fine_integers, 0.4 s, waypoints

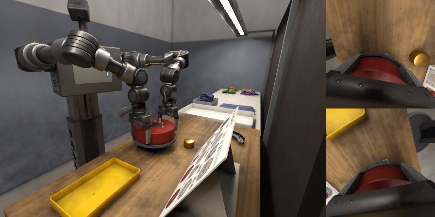R 479 48 81, 0 0 -100, -100 -1 0, 110. L 477 250 82, 0 0 -100, 100 1 0, 110. Base. Camera 1038 -371 425, -67 69 -27, 72 70 2
47877,4762,8124,-22359,22050,-36,11000,47724,24996,8223,-22117,-22283,18,11000,0,0,0

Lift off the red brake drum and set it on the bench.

47814,6379,11212,-22106,21984,218,11000,47782,23443,11307,-22305,-22359,309,11000,6,-2,-3
